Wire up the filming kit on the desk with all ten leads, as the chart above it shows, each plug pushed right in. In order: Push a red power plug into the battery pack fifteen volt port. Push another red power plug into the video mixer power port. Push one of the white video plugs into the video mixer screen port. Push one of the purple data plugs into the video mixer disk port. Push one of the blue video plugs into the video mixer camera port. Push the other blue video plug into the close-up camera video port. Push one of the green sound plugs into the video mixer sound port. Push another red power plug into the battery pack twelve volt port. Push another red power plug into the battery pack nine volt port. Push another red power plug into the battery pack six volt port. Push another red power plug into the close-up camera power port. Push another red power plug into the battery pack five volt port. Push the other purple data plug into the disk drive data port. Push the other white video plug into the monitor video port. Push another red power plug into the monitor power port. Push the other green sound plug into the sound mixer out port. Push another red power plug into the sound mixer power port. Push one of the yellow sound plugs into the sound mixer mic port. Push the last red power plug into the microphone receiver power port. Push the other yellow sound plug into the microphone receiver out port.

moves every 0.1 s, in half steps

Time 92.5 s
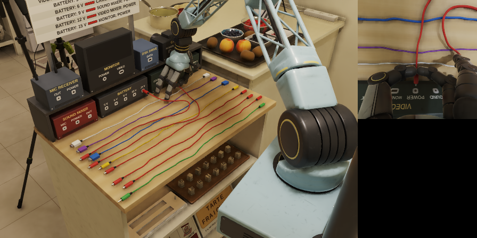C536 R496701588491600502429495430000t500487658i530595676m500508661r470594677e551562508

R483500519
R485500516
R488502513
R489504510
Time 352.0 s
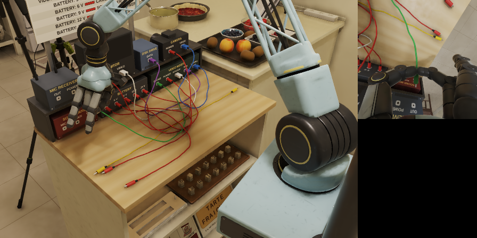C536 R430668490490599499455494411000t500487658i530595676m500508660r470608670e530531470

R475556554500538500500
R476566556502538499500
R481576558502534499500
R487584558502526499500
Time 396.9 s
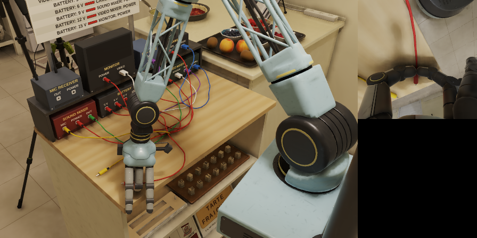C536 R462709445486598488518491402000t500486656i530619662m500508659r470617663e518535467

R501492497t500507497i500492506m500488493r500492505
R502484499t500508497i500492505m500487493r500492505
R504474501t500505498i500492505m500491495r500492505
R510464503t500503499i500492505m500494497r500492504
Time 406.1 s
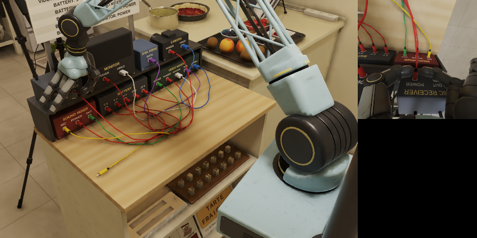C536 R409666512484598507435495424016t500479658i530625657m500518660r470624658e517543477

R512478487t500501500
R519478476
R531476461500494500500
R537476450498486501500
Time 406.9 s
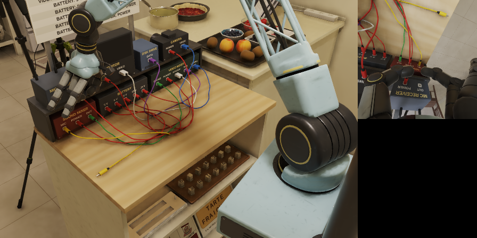C536 R420658496482598503454494411015t500480658i530625657m500518660r470623658e530532471

R530496449497458499500
R526498448497458499500
R526500450497460499500
R526502450497460499500
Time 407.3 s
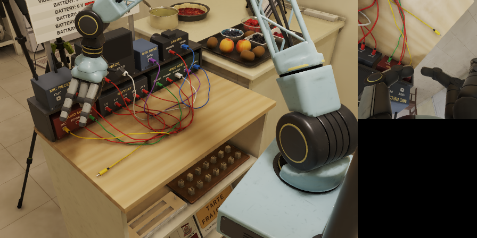C536 R426658485483598497482494402015t500480658i530625657m500518660r470623658e536530473

R525504451497460499500
R525506452497458499500
R523508453497458499500
R521512454497460499500
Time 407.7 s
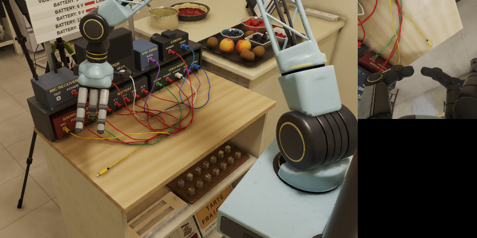C536 R431659476485598492511493401015t500480658i530625657m500518660r470623658e540530475

R520522456497460499500
R517532460497460499500
R516544462497460499500
R513552465497460499500
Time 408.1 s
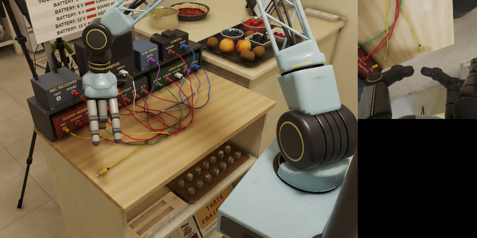C536 R435665467489598487539492408015t500480658i530625657m500518660r470623658e540533480

R509560473497460499500e481550547
R506566481497460499500
R502564489498464501500
R499556492500470500500
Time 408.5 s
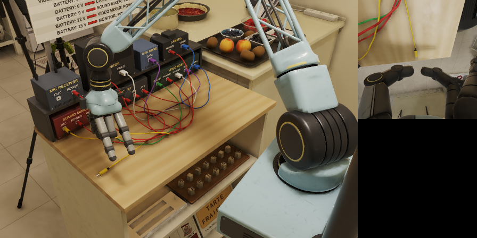C536 R437678463493598483563491423015t500480658i530625657m500518660r470623658e536544489

R499544496500478500500
R498536501500484500500
R499526503
R499516503
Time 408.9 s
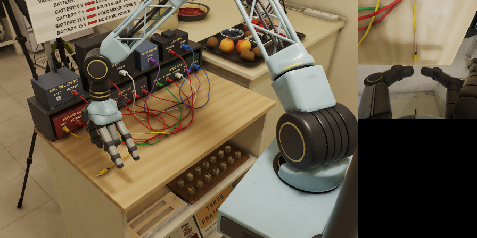C536 R437686462496598482572491431015t500480658i530625657m500518660r470623658e532550493

R500508500
R500504500
hold
hold
hold
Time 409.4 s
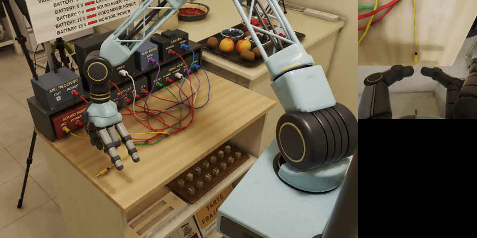C536 R436687462495598482572491431015t500480658i530625657m500518660r470623658e531551493

R500512500
R502530499500498500500
R502554499
R504568499500498500500
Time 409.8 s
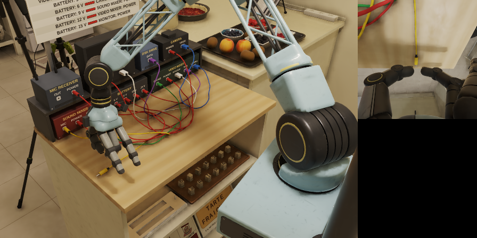C536 R437693462496598482572491432015t500480658i530625657m500518660r470623658e529554494

R504570499500498500500
R502558499
R500544500
R500532500
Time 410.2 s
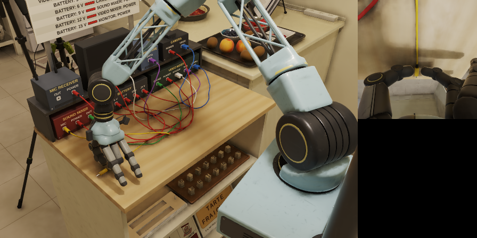C536 R437705462496598482573490432015t500480658i530625657m500518660r470623658e523560497

R502522499
R500514500
R500508500
hold
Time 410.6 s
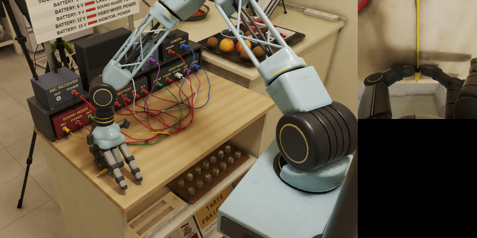C536 R437708462496598482573491432014t500481657i530625657m500518660r470623658e522562497

R502506499
Rt500499502
R502504499499500498500
Rt500499503
Rt500498503
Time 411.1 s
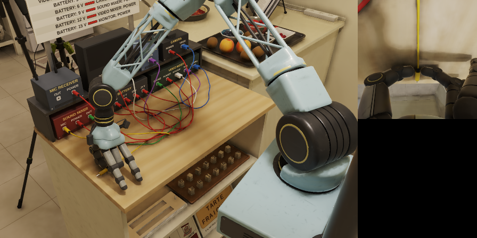C536 R437708462496598483573491432013t500481657i530625657m500518660r470623658e522562496

Rt500499502m500498500
Rt500503501m500495500
hold
Rt500503501m500495500
Rt500503501m500495500
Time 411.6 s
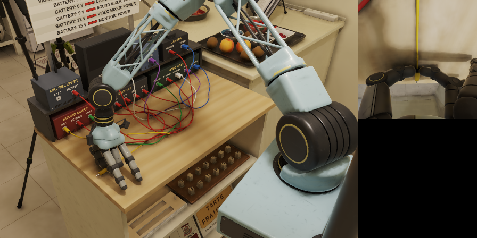C536 R437708462496598483573491432007t500484657i530625657m500514660r470623658e522562496

Rm500495500
Rt500499501m500498499
R504506499t500502498i500495504m500493495r500498501
Rt500506496i500493506m500489492r500494505
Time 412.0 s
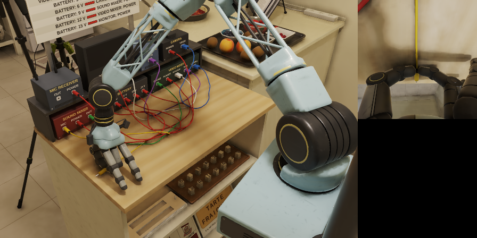C536 R437708462496598483573491432003t500484657i530624658m500511660r470622659e522562496

Rt500507496i500492506m500488492r500492507
R502502499t500507497i500492506m500488493r500493505
R502496499i500492506r500494504
R503488501i500492505m500489494r500495503
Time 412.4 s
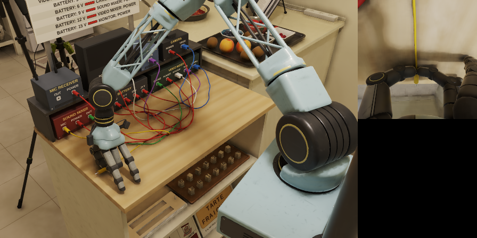C536 R437709462496598482573491432000t500485656i530615664m500509658r470612667e522562497

R503478503t500506498i500492505m500490496r500493505
R504470505t500503499i500492505m500494498r500492505
R510460509t500503499i500492505m500495498r500495503
R513452512i500492504r500500499
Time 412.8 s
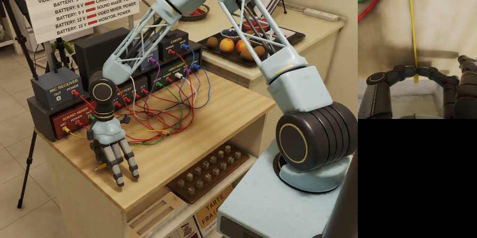C536 R438703463496598482573491432000t500485657i530604672m500509659r470603673e525558496

R516452515t500504499i500492504r500499500
R510462511i500493503r500497501
R507476508t500505498m500493496r500494503
R504486505t500503499m500495498r500494503
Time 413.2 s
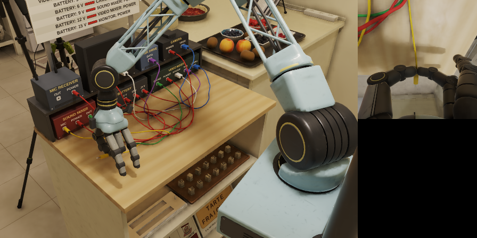C536 R440695466496598482573491432000t500486657i530595676m500508659r470601674e531554495

Rr500495502
Rr500496502
R500500500t500504498m500494497
hold
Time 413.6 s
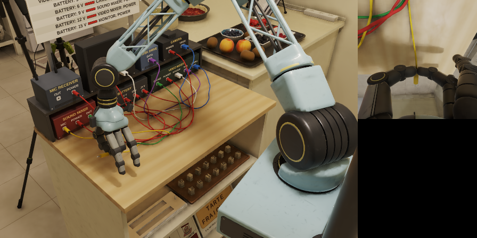C536 R441694466496598482573491432000t500486657i530595676m500508660r470595676e532553496

R500498500
R500490500500504500500
R501478497500510500500
R501466496502518499500
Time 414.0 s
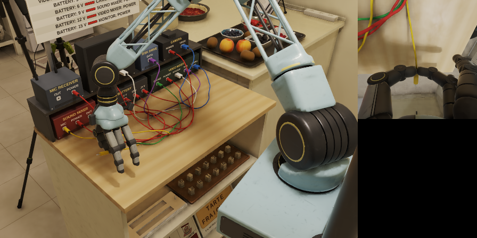C536 R441691466495598482570491429000t500486657i530595676m500508660r470595677e533552495

R497458497502526499500
R494454500502534499500t500505498m500492496
R492450503502538499500t500506497m500491495
R489448506502540499500m500490494
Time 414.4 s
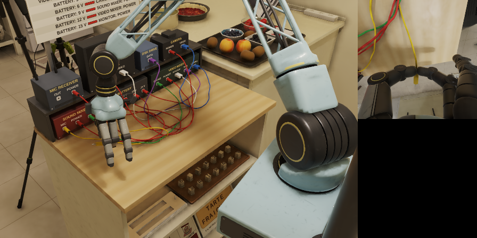C536 R440683466492599485554491416000t500486658i530595676m500508660r470595677e535543487

R486450507502538499500t500507496m500488493
R483452511501538497500t500508495m500487492
R481452511501540497500m500486491
R478454515502540499500
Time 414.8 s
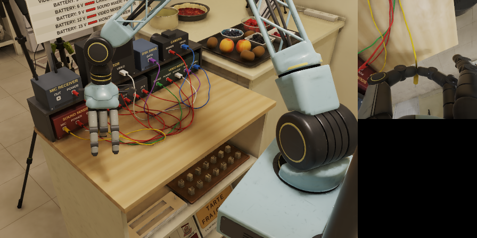C536 R435672468490599489524492403000t500486658i530595676m500508660r470595677e536535479

R476458517502540499500
R475462518501540497500
R473466520501540497500
R472472521502538499500
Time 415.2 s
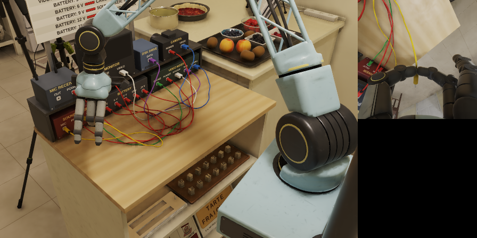C536 R431665471488599493499492400000t500486658i530595676m500508660r470595677e534530472

R470476524502538499500e483494483
R470484524501540497500
R471490526501540497500
R469496526501540497500
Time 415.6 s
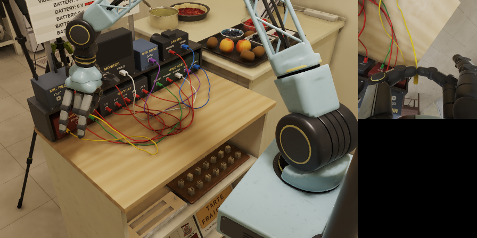C536 R424661477488599497468493406000t500486658i530595676m500508660r470595677e529530469

R468498529502540499500
R466500529502540499500
R465500532501538497500
R463502533501538497500
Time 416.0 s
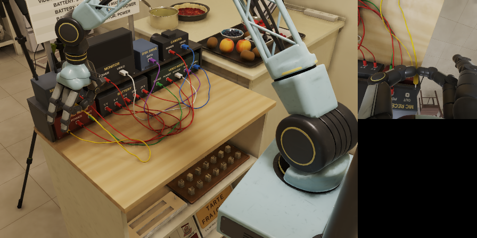C536 R418661482489599500445494416000t500486658i530595676m500508660r470595677e523532467

R462506535501538497500
R461514538500528500500
R461522538500516500500
R469532533
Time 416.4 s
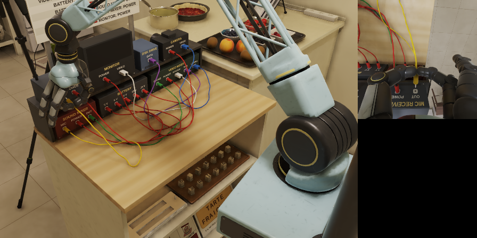C536 R409665491491600501429495430000t500486658i530595676m500508660r470595677e514538468

R478532521503502501500t500507496m500488493
R488522513t500506497m500490494r500499500
R493512509t500505497i500499501m500491494
R495504504t500504498m500494496
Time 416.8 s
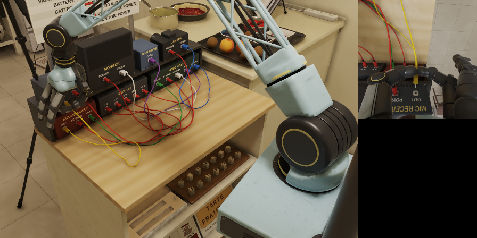C536 R406669494491600502429495430000t500486658i530594676m500508660r470594677e511542470

R496502501
hold
hold
hold
R494500507
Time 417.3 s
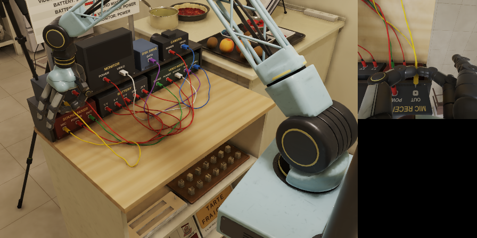C536 R406669494490600503429495430000t500486658i530594677m500508660r470594677e510542470

R488502513
R485504516
R483502517
R484500514
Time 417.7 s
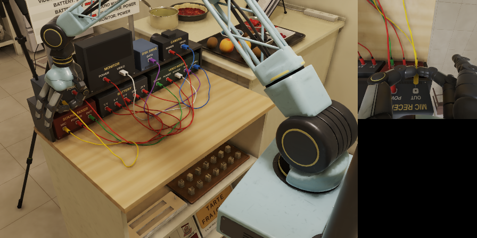C536 R403670496491600502429495430000t500486658i530594677m500508660r470594677e508545472

R485500512
R491504510
R491506510
R493506509
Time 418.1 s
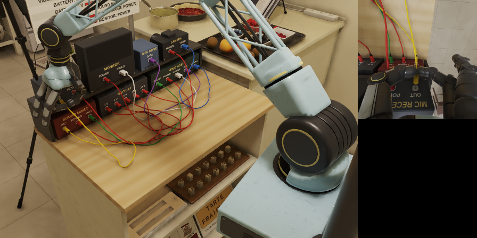C536 R400670499491600502429495430000t500486658i530594677m500508660r470594677e506548473

R494502507
R498498505
R499494503501498502500
R499492503503498503500i500501500m500492495r500501500
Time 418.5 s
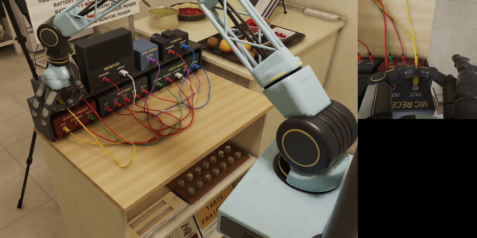C536 R400671499491600502429495430000t500486658i530594677m500508660r470594677e506548473

R499490504503498503500t500505497m500491494
R498490505503498503500t500506496m500490493
R496490506t500507496m500488493
R496488506501496502500t500508495m500487491
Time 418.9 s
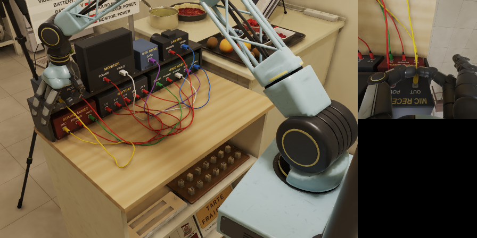C536 R399669500489599504430495429000t500486658i530595677m500508660r470595677e507547472

R496486508503496503500m500486491
R498490505t500509495
hold
hold
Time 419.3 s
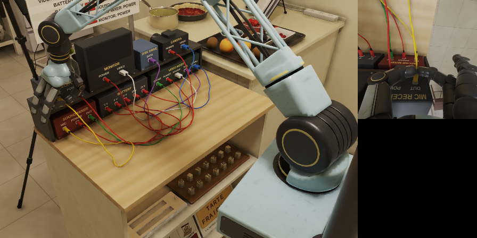C536 R399668500488599505431495427000t500486658i530595677m500508660r470595677e508546472

hold
hold
hold
R496494506503496503500
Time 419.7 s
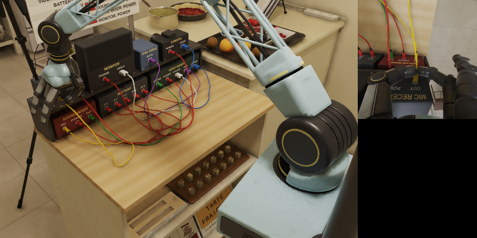C536 R399668500488599505431495427000t500486658i530595677m500508660r470595677e508546472

R491490510505494507500
R488490513505494507500
R485492516
hold
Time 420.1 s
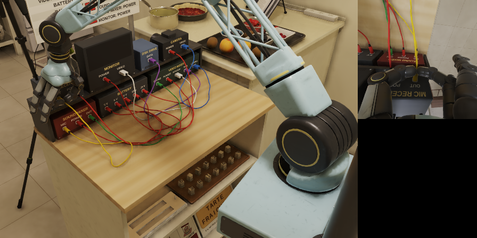C536 R398667501485599506434495425000t500486658i530595677m500508660r470595677e508546472

R489494510
R491494512
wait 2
R496494506
R499494503
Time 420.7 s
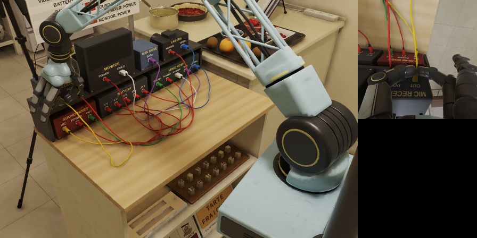C536 R398667501485599506434495425000t500486658i530595677m500508660r470595677e508546472

Rt500506496i500508496m500491494r500508496
R499494503t500499498i500520488m500501498r500520488
R498496501t500494500i500521487m500508500r500521487
Rt500494500i500516489m500510500r500516489
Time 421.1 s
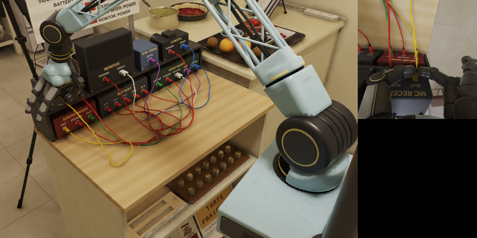C536 R398667501484599507434495425002t500485658i530611667m500510659r470611667e509545472

Rt500494500i500513490r500513490
R498498501t500495500i500509493m500504500r500509493
Rt500498500m500501500
R499498498t500501500
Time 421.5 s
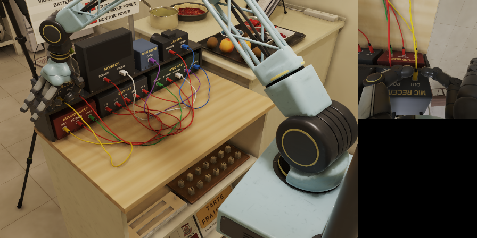C536 R398667501484598507434495425016t500479658i530625657m500518660r470625657e509545472

R503490497t500501500
R507482495
R511474490
R519474482503500501500t500499500m500501500
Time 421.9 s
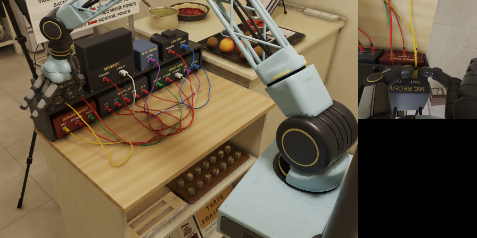C536 R399663500484598507434495425015t500480658i530625657m500518660r470625657e510543471

R531470467503500503500
R545462454505500507500t500498500m500502500e549442465
R560462438507500508500t500498500m500502500e561430450
R570468430510500509500
